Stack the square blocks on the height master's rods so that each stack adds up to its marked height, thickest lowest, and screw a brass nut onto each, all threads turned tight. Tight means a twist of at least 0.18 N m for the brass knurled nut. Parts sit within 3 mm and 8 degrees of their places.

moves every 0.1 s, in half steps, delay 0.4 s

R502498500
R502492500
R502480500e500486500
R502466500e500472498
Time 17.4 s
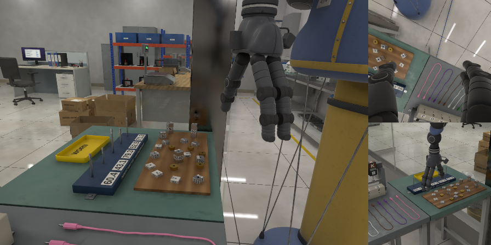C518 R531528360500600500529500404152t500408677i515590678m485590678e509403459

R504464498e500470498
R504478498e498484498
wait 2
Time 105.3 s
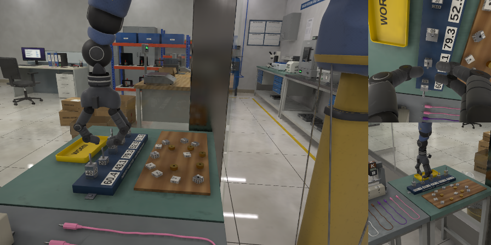C518 R441567412499600500600501501024t500476658i515522661m485522660e499391373

R590540552500454498500
R573538544500462500500
R548532530500474500500
R527522516500486498500
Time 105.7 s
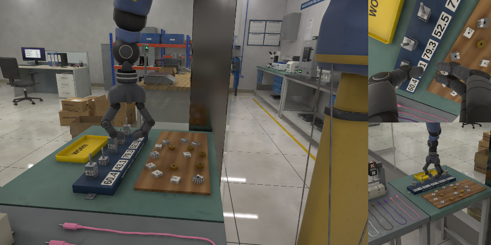C518 R459568423499600500594501535024t500476658i515522661m485522660e500392369

R511510507
hold
hold
hold
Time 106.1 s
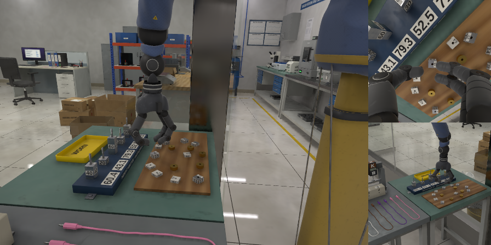C518 R475576432499600500580501560024t500476658i515523661m485522660e498399372

hold
R502498502
hold
hold
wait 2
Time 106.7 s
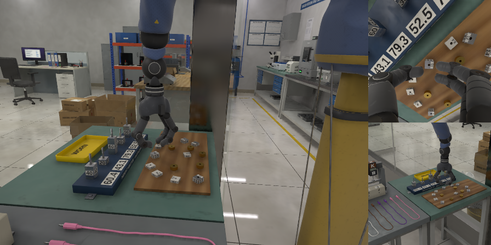C518 R476578433500600500579500562024t500476658i515523661m485522660e497401373

R502508500
R502520500
R502526500500500502500
R502524502
R502520502
R502512500t500504500i500495499m500495499
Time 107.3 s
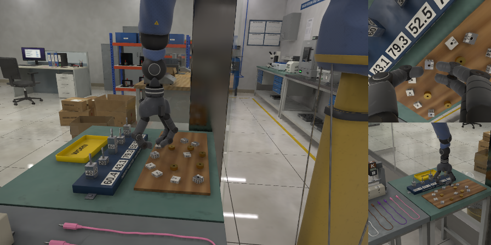C518 R476579432500600500579500562024t500476658i515523661m485522660e497401373

R502504500t500505500
Ri500495500m500495500
Rt500503500i500495500m500495500
Rt500500499i500499499m500499499
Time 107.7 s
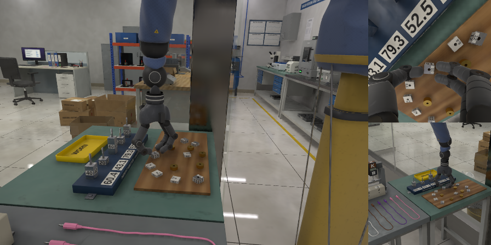C518 R476585433500600500579500562024t500476658i515522661m485522660e496405376

Rt500504497i500497498m500497498
Rt500507495i500494496m500494496
Rt500508496
Rt500509496i500492497m500492497
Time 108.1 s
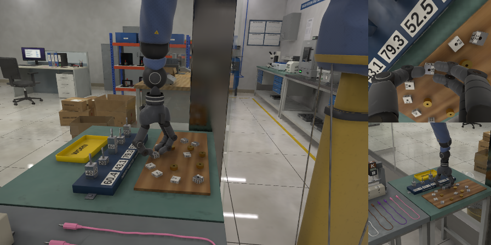C518 R476585432500600500579500562017t500479659i515518661m485518661e496405376

hold
hold
R500486500t500509495i500492496m500492496
R496472498500502500500
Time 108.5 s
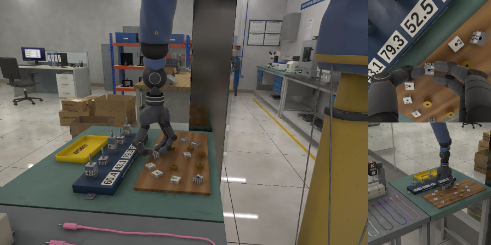C518 R476585432500600500579500562017t500479658i515518660m485518660e496406376

R479454488500512500500
R458444474500524500500
R433442456498538500500
R414444447498546500500
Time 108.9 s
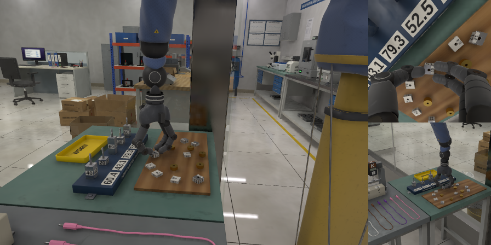C518 R476584432500600500579500561016t500479659i515518660m485518660e496405376

R404450444500552500500
R405458442500552500500
R414470449500548500500e497500510
R429480460500540500500e495510508
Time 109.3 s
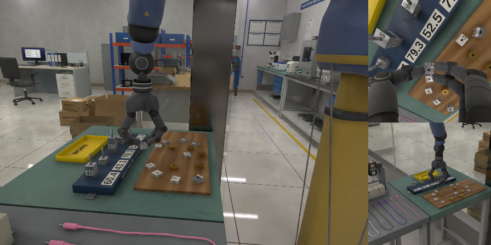C518 R464573425500600500590500543016t500479659i515518660m485518660e498397372

R454492474500526502500e493514511
R475498484498514502500
R491500493498506502500
hold
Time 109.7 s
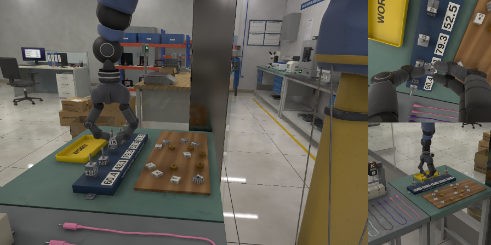C518 R444566414501600500600499508016t500479659i515518660m485518660e500391371

hold
hold
R502500504
R502502504
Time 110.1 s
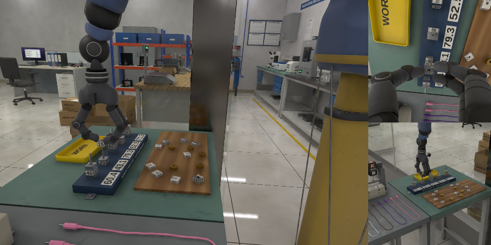C518 R439566410500600500600500497016t500479659i515518660m485518660e499391372

hold
R502498502500502500500
hold
R502496502500500500500
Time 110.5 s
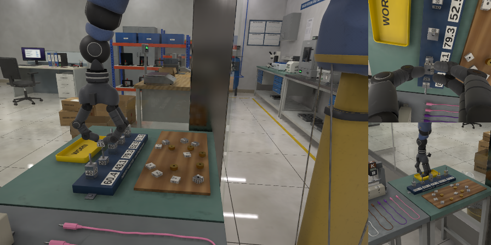C518 R439566411500600500600500498016t500479659i515518660m485518660e499391373

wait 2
R502500502
R502504500
R502506500
R502506502
